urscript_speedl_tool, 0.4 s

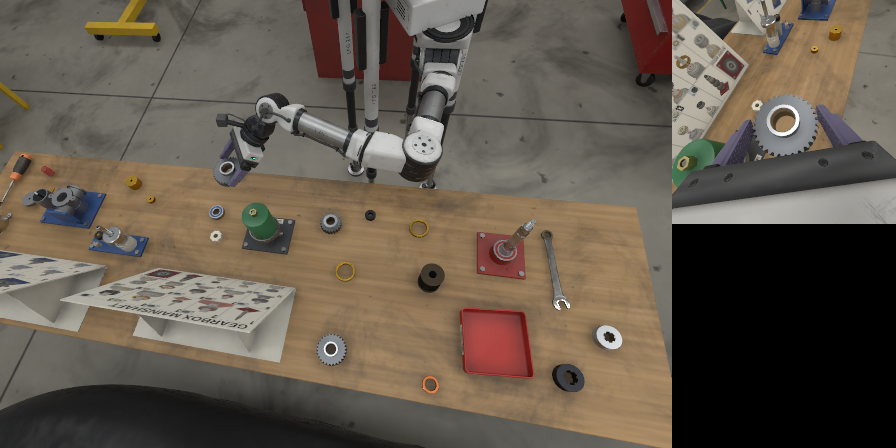R -372 753 529, -71 65 -28, -37 1 93, 87. Base. Camera 1715, -9 90 42, 99 10 0

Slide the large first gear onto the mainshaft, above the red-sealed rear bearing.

speedl(in_tool([-0.053, -0.119, -0.198, 0.15, -0.02, -0.13]), a=5)
rq_move(76)
set_base([0.000, 0.000, 0.000])
